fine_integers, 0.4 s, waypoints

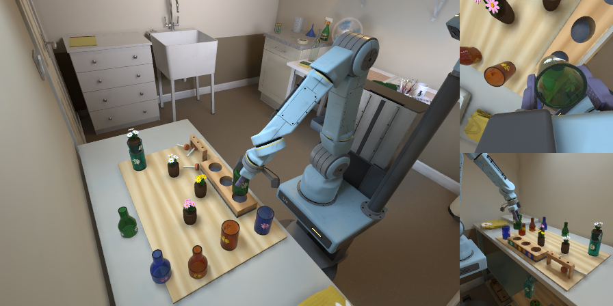R 435 -56 180, 26 -25 -93, -69 -72 0, 57. Base. Camera 790 405 762, -44 -65 -62, -85 52 6
43504,-5579,17966,27504,-11008,5053,5730,0,0,0

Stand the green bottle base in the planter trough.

41885,-7872,13966,26430,-12848,4809,5167,-3,41,0
